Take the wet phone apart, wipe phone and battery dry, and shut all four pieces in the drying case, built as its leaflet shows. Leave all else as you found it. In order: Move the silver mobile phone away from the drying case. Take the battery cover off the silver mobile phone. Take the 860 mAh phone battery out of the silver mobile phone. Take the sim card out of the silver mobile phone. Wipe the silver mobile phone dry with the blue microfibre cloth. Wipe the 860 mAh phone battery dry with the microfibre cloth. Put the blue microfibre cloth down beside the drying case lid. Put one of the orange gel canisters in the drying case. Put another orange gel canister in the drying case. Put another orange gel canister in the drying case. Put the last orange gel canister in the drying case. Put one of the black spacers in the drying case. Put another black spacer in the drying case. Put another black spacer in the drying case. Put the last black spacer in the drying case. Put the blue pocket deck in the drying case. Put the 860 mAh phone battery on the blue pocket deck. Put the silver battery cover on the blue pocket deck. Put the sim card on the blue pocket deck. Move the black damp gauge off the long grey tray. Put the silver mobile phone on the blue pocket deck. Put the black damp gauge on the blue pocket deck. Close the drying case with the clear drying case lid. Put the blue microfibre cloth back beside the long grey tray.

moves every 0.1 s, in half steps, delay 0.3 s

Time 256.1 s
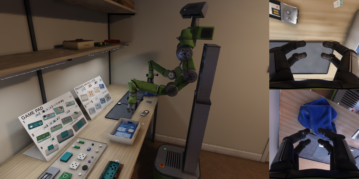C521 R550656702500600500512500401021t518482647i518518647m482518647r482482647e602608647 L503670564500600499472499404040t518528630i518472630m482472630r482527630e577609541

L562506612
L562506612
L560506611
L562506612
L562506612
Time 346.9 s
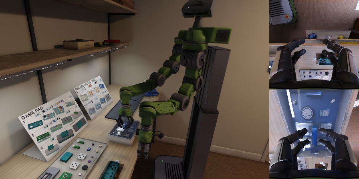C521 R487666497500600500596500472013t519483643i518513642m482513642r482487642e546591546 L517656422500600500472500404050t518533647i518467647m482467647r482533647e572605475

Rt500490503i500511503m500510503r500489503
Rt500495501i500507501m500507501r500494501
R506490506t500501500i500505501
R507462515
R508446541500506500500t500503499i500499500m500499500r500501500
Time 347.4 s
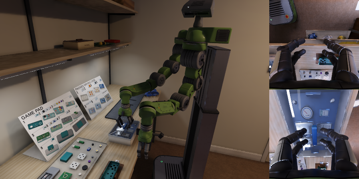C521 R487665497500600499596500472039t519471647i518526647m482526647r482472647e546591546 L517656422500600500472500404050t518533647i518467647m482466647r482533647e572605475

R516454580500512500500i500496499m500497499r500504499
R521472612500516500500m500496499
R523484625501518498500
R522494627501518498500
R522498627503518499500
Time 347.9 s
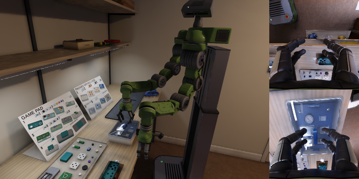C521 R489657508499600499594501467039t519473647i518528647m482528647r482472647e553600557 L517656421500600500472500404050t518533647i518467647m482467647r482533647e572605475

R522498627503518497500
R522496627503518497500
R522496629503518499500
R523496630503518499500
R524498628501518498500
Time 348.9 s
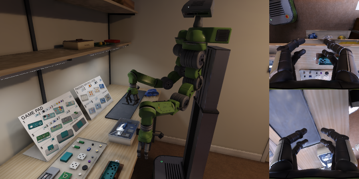C521 R499654574499600499579500439037t519474647i518526647m482526646r482473646e575611586 L517656422500600500472500404050t518533647i518467647m482467647r482533647e572605475

R525498626503518499500
R529496625503518499500
R537496626503520499500
R545496623503522499500
R555496618502524501500
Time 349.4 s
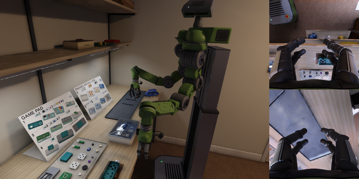C521 R505653607499600499568500427037t519474647i518526647m482526646r482473646e578610593 L517656422500600500472500404050t518533647i518467647m482466647r482533647e572605475

R564496612502524501500e516490521 Le500502500
R571496609503524499500
R574496607501526498500
R577498606501526498500
R577496606503526499500
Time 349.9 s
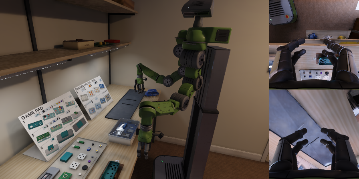C521 R518651638499600499552500414037t519474647i518526647m482526646r482473646e582608599 L517656422500600500472500404050t518533647i518467647m482466647r482533647e572605475

R577496606503526499500
R577496606503528499500
R577496606501528498500
R577496606501526498500
R571500598503524499500
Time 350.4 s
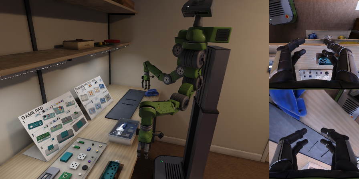C521 R537651665499600500530500405037t519474647i518526647m482526646r482473646e583607608 L517656422500600500472500404050t518533647i518467647m482467647r482533647e572605475

R561504584503522499500
R545510559503516499500
R523516530
R508516507
R503508499
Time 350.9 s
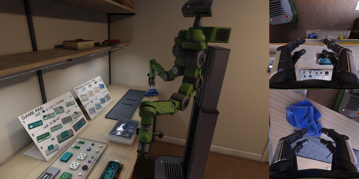C521 R554651690500600500509500400037t519474647i518526647m482526646r482474646e584604621 L517656422500600500472500404050t518533647i518467647m482467647r482533647e572605475

hold
hold
hold
hold
hold
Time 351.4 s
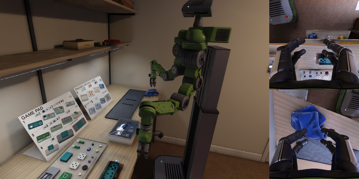C521 R556654692500600501507501400037t519474647i518526647m482526646r482474646e584605621 L517656422500600500472500404050t518533647i518467647m482466647r482533647e572605475

R503500497
hold
hold
hold
hold
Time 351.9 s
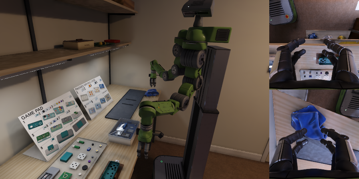C521 R556654692500600501507501400037t519474647i518526647m482526646r482474646e584605621 L517656422500600500472500404050t518533647i518467647m482467647r482533647e572605475

hold
hold
R502516505t500494500i500506500m500506500r500494500
R504536512t500489500i500511500m500511500r500489500
R504554518t500484500i500516500m500516500r500484500
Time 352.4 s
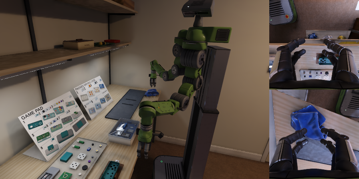C521 R556654692500600501507501400037t519474647i518526647m482526646r482474646e584605621 L517656422500600500472500404050t518533647i518467647m482467647r482533647e572605475

R504558518t500487500i500514500m500514500r500486500
R503550514
R502540505
R502532501
R503530499t500499500
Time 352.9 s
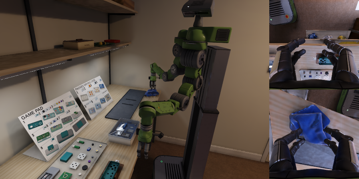C521 R556665696500600500507500400069t519457647i518542647m482542647r482458647e584607624 L517656422500600500472500404050t518533647i518467647m482466647r482533647e572605475

R501526498
R501522498
R501516498
R503510499
hold
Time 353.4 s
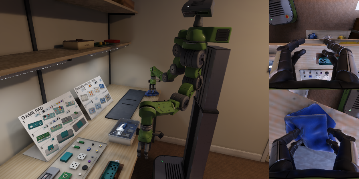C521 R556674696500600500507500400074t519455647i518544647m482544646r482455646e584609624 L517656422500600500472500404050t518533647i518467647m482467647r482533647e572605475

Rm500501500
hold
hold
hold
Rt500506500i500495500m500494500r500506500
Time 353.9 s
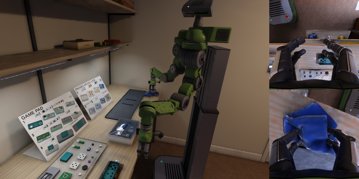C521 R556676696500600501507501400074t519455647i518545647m482545646r482455646e584609624 L517656422500600500472500404050t518533647i518467647m482466647r482533647e572605475

Rt500511500i500489500m500488500r500511500
Rt500512500i500488500m500488500r500512500
Rt500512500i500488500m500488500r500512500
Rt500512500i500488500m500488500r500512500
Rt500512500i500488500m500488500r500512500
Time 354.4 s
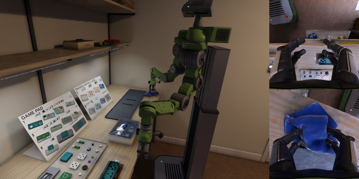C521 R556676696500600501507501400061t519462647i518539647m482538646r482462646e584610624 L517656422500600500472500404050t518533647i518467647m482467647r482533647e572605475

Rt500513500i500487500m500488500r500512500
Rt500513500i500487500m500488500r500512500
Rt500513500i500486500m500487500r500512500
Rt500507499i500492499m500489500r500511500
Rt500506499i500491498m500493499r500506499
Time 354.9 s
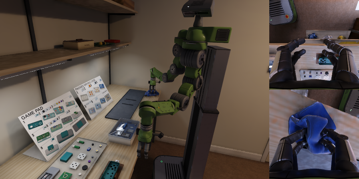C521 R556676696500600501507501400029t519478647i518523647m482523647r482477647e584609624 L517656422500600500472500404050t518533647i518467647m482467647r482533647e572605475

Rt500509497i500486495m500489496r500509497
Rt500520491i500471486m500475487r500523488
Rt500528485i500461477m500464478r500534479
Rt500525487i500464480m500468482r500530483
Rt500523488i500466482m500471484r500528485
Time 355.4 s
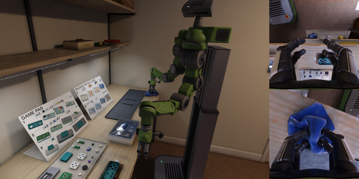C521 R556676696500600501507501400015t519486648i518517648m482515647r482486647e584610624 L517656422500600500472500404050t518533647i518467647m482466647r482533647e572605475

Rm500471484
hold
hold
R502474501t500530482i500457472m500462475r500537476
R502444501t500532481i500455470m500460473r500539474
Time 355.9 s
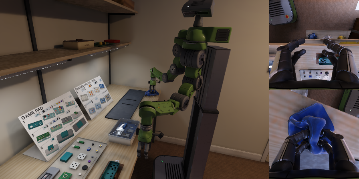C521 R556676696500600501507501400011t519488647i518515647m482512646r482489645e584610624 L517656422500600500472500404050t518533647i518467647m482466647r482533647e572605475

R499422502t500532480i500455469m500459472r500539473
R496414501500500500500
R483408505506500502500
R472414507512500507500
R464424511516500508500
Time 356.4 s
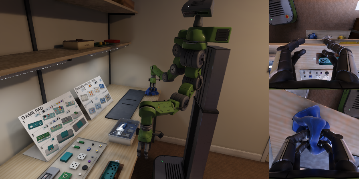C521 R556664696500600501507501400010t518489646i518514647m482511645r482489645e584607624 L517656422500600500472500404050t518533647i518467647m482466647r482533647e572605475

R464442511516500508500
R471456509514500507500
R481472506509500505500
R492486504
R497494501502498501500
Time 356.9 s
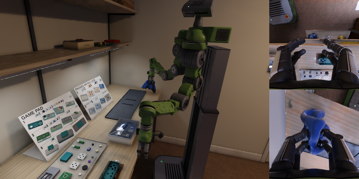C521 R548645699494599513507514401009t518488646i518514646m482511645r482489645e582604623 L517656422500600500472500404050t518533647i518467647m482467647r482533647e572605475

hold
R503498499502500501500
hold
hold
hold
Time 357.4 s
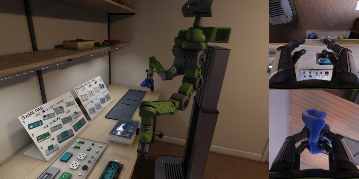C521 R546642700493598516507516402009t518488646i518513646m482511645r482489645e581604623 L517656422500600500472500404050t518533647i518467647m482466647r482533647e572605475

hold
hold
hold
hold
R483478505507500505500
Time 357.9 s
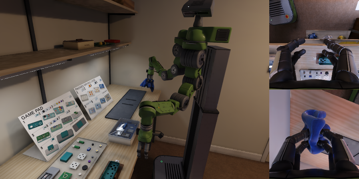C521 R546642700493598516507517402009t518488646i518513646m482511645r482489645e581604623 L517656422500600500472500404050t518533647i518467647m482466647r482533647e572605475

R464458511514500509500
R450442516521500514500
R443436518524498517500m500461473r500540472
R438430518524498517500
R441440517522500516500i500457471
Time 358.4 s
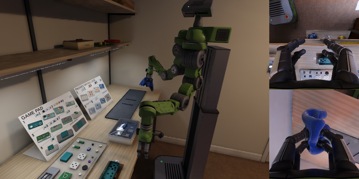C521 R541637701489597522506523403009t518488646i518513646m482511645r482488645e580604623 L517656422500600500472500404050t518533647i518467647m482466647r482533647e572605475

R454482515510500508500
R468530512496500499500
R485564507486500493500
R497580503481500489500
R502586501478500486500
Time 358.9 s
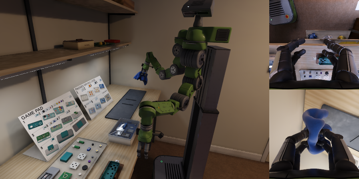C521 R526626706479591535503537407009t518488647i518512645m482510645r482488646e575602625 L517656422500600500472500404050t518533647i518467647m482467647r482533647e572605475

R502584501478500486500
R500584500477500487500
R500586500477500487500
R501584503478500486500
R501580503479500486500i500456470
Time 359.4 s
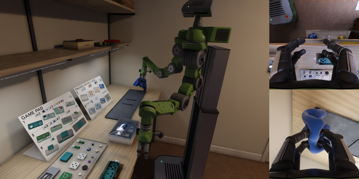C521 R525648707490598517506518402009t518489646i518513646m482511645r482488645e570599633 L517656422500600500472500404050t518533647i518467647m482466647r482533647e572605475

R501560498488500493500
R501540496r500539473
R503524497t500530481
R503512499
R503506499
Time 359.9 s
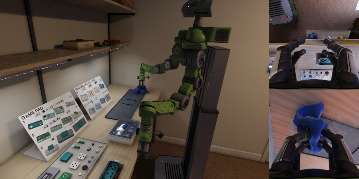C521 R524668707500600500507500400009t518489646i518514647m482511645r482489645e564593642 L517656422500600500472500404050t518533647i518467647m482467647r482533647e572605475

hold
hold
hold
hold
hold
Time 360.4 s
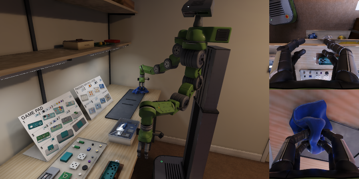C521 R525671707500600501507501400009t518489646i518514647m482511645r482489645e564593642 L517656422500600500472500404050t518533647i518467647m482467647r482533647e572605475

hold
hold
hold
R501498496
hold
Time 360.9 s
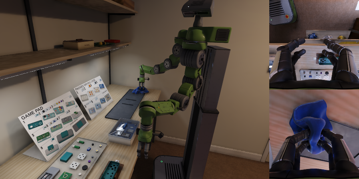C521 R525671707500600501507501400009t518489646i518514647m482511645r482489645e564593642 L517656422500600500472500404050t518533647i518467647m482466647r482533647e572605475

hold
hold
R503496499t500525485i500461474m500465477r500534478
Rt500503497i500485492m500490494r500510495
Rt500476501i500519500m500522501r500478502
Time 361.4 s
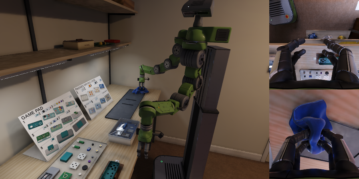C521 R525671707500600501507501400009t518489646i518514647m482511645r482489645e565594642 L517656422500600500472500404050t518533647i518467647m482466647r482533647e572605475

Rt500467501i500531500m500534501r500466502
Rt500466499i500535499m500536500r500463500
Rt500482499i500523499m500522500r500477499
Rt500495499i500508499m500507499r500492499
R501494498t500502500i500500501r500501500
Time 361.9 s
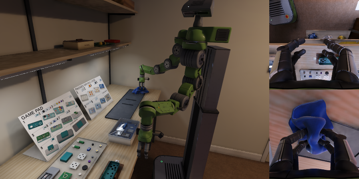C521 R525671707500600501507501400054t518464647i518533647m482533647r482467647e565594642 L517656422500600500472500404050t518533647i518467647m482467647r482533647e572605475

R501476498t500503501i500498501
R501456498
R503438499i500499500m500499501
R505428498
R512420496
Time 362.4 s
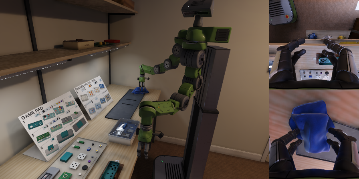C521 R524668707500600501507501400076t518454646i518546647m482546646r482454646e565594641 L517656422500600500472500404050t518533647i518467647m482466647r482533647e572605475

R520418492
R529426491
R531436492
R526452492
R519468494
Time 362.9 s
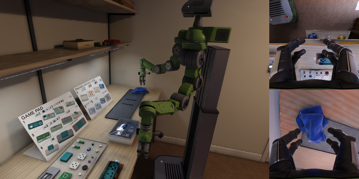C521 R527649706499600501507501400075t518455647i518546647m482545647r482455646e568592639 L517656422500600500472500404050t518533647i518467647m482466647r482533647e572605475

R510484497
hold
hold
hold
hold
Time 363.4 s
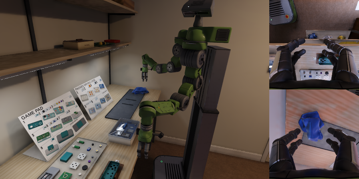C521 R532640705499600501507501400075t518455647i518546647m482545647r482455646e569591638 L517656422500600500472500404050t518533647i518467647m482467647r482533647e572605475

hold
hold
hold
hold
hold
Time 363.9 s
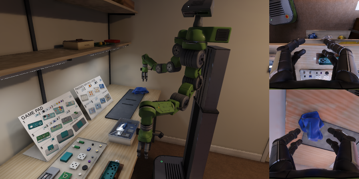C521 R532640705500600501507501400075t518455647i518546647m482545647r482455646e569591638 L517656422500600500472500404050t518533647i518467647m482467647r482533647e572605475

hold
hold
hold
hold
hold
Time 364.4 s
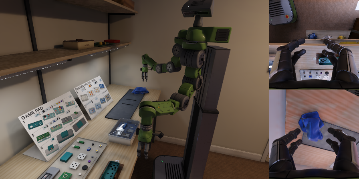C521 R532640705500600501507501400075t518455647i518546647m482545647r482455646e569591638 L517656422500600500472500404050t518533647i518467647m482466647r482533647e572605475

hold
hold
hold
hold
hold
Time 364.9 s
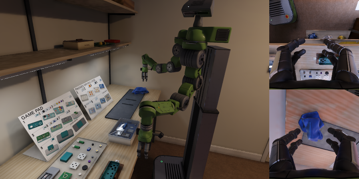C521 R532640705500600501507501400075t518455647i518546647m482545647r482455646e569591638 L517656422500600500472500404050t518533647i518467647m482467647r482533647e572605475

hold
hold
hold
hold
hold
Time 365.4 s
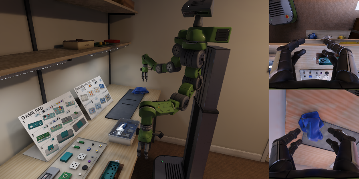C521 R532640705500600501507501400075t518455647i518546647m482545647r482455646e569591638 L517656422500600500472500404050t518533647i518467647m482466647r482533647e572605475

done
